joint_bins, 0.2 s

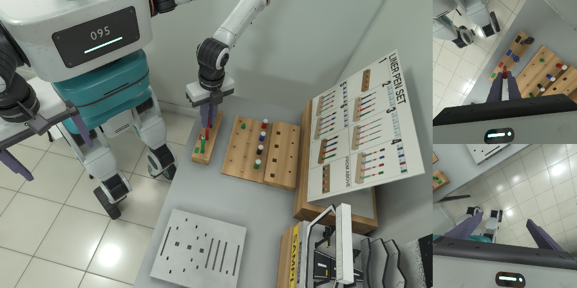R joints -17 133 38 133 -50 73 -123, 297 -225 261, 0 0 -100, 0 -100 0, 128. L joints 115 46 -118 127 -81 73 63, 352 180 134, 0 0 -100, 21 98 0, 14. Torso joints 367. Base. Camera 747 -195 817, -38 41 -83, 66 75 7

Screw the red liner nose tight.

128 128 128 128 128 129 128 255 126 128 131 128 128 130 43 0 127 128 128 128
